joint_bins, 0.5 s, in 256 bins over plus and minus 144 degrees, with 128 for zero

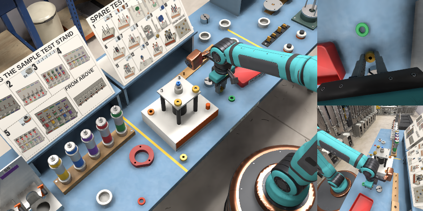R joints 20 -13 127 0 66 -1, 465 -145 20, 0 0 -100, 33 94 0, 24. Camera 134 782 1216, 35 -49 -80, -86 -50 -7

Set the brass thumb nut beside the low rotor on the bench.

128 128 128 128 128 128 88
